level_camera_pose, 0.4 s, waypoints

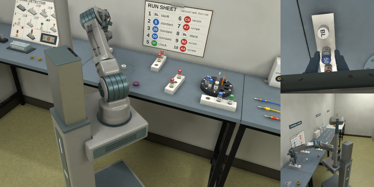R -212 741 1568, 0 100 0, 93 0 -37, 35. Base. Camera 1651, 3 57 82, 100 -5 0
R447685642500600500593500463035 B500500500

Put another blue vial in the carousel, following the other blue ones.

R447684642500600500593500463000
